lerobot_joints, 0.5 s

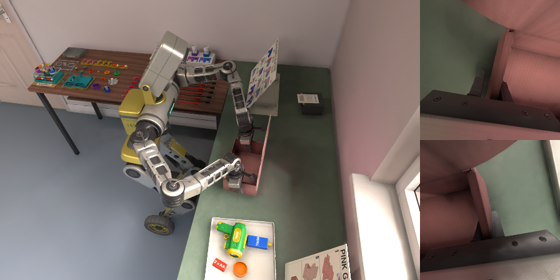R joints 93 52 -103 106 78 -73 61, 474 -229 788, 22 -1 -98, -7 -100 0, 10. L joints 99 13 -110 87 87 -72 70, 492 27 793, 21 4 -98, -8 -99 -6, 26. Torso joints 285. Base. Camera 529 -945 1942, -17 64 -75, 98 20 -5
{"right_j1.pos": 92.6, "right_j2.pos": 52.0, "right_j3.pos": -102.5, "right_j4.pos": 106.2, "right_j5.pos": 77.6, "right_j6.pos": -73.0, "right_j7.pos": 61.0, "right_grip.pos": 9, "left_j1.pos": 99.0, "left_j2.pos": 13.3, "left_j3.pos": -110.0, "left_j4.pos": 87.4, "left_j5.pos": 87.0, "left_j6.pos": -71.6, "left_j7.pos": 69.8, "left_grip.pos": 23, "t1.pos": 284.8, "forward.pos": 0.0, "left.pos": 0.0, "turn_left.pos": 0.0}

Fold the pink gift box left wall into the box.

{"right_j1.pos": 91.3, "right_j2.pos": 52.3, "right_j3.pos": -103.3, "right_j4.pos": 105.3, "right_j5.pos": 77.3, "right_j6.pos": -71.8, "right_j7.pos": 60.0, "right_grip.pos": 7, "left_j1.pos": 96.9, "left_j2.pos": 12.8, "left_j3.pos": -111.5, "left_j4.pos": 85.9, "left_j5.pos": 85.2, "left_j6.pos": -71.1, "left_j7.pos": 69.7, "left_grip.pos": 20, "t1.pos": 283.6, "forward.pos": 0.1, "left.pos": 0.1, "turn_left.pos": 0.0}
